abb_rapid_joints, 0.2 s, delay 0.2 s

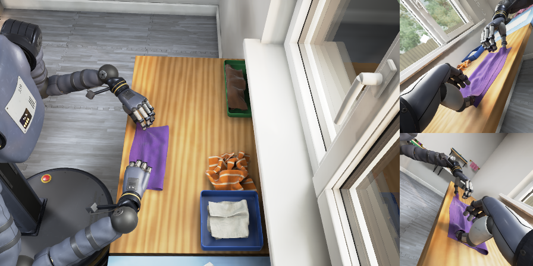R joints 12 33 -19 109 97 -68 -62, 424 -76 792, 5 56 -83, 7 83 56, 38, tips 17 18 124, 21 75 125, 4 68 125, -12 69 121, -28 71 110. L joints -14 16 4 130 -119 57 139, 424 134 792, 40 -40 -83, -58 59 -56, 28, tips 15 -25 124, 21 -68 125, 4 -69 125, -12 -69 122, -27 -71 110. Torso joints 590. Base. Camera 577 -668 1846, 4 59 -80, 100 0 5
T_ROB_R: MoveAbsJ [12.3,32.7,-19.0,108.7,96.9,-67.8,-61.8], vmax, fine, tool0;
T_ROB_R: g_MoveTo 38.1;
T_ROB_R: Set_thumb [17.4,18.4,124.5];
T_ROB_R: Set_index [20.9,75.0,125.4];
T_ROB_R: Set_middle [3.8,68.0,124.7];
T_ROB_R: Set_ring [-12.4,68.7,121.4];
T_ROB_R: Set_little [-27.8,70.9,109.5];
T_ROB_L: MoveAbsJ [-14.5,15.9,4.3,130.4,-118.5,57.3,139.0], vmax, fine, tool0;
T_ROB_L: g_MoveTo 27.9;
T_ROB_L: Set_thumb [15.3,-25.4,124.2];
T_ROB_L: Set_index [20.8,-68.1,125.3];
T_ROB_L: Set_middle [3.9,-68.6,125.2];
T_ROB_L: Set_ring [-12.5,-69.1,121.6];
T_ROB_L: Set_little [-27.5,-71.0,109.6];
Set_torso [590.1];
Set_base [0.0,0.0,0.0];

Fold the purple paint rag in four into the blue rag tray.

T_ROB_R: MoveAbsJ [11.8,35.3,-16.4,108.7,100.2,-69.9,-62.9], vmax, fine, tool0;
T_ROB_R: g_MoveTo 41.2;
T_ROB_R: Set_thumb [15.1,17.6,124.0];
T_ROB_R: Set_index [20.8,75.8,125.0];
T_ROB_R: Set_middle [3.9,75.9,124.8];
T_ROB_R: Set_ring [-12.5,76.1,122.1];
T_ROB_R: Set_little [-27.8,79.0,109.0];
T_ROB_L: MoveAbsJ [-17.5,17.3,7.7,132.5,-114.4,57.1,137.6], vmax, fine, tool0;
T_ROB_L: g_MoveTo 39.0;
T_ROB_L: Set_thumb [15.2,-19.2,124.2];
T_ROB_L: Set_index [20.8,-73.2,125.3];
T_ROB_L: Set_middle [3.8,-74.5,125.2];
T_ROB_L: Set_ring [-12.5,-74.2,121.6];
T_ROB_L: Set_little [-27.5,-76.1,109.6];
Set_base [0.1,0.0,0.0];
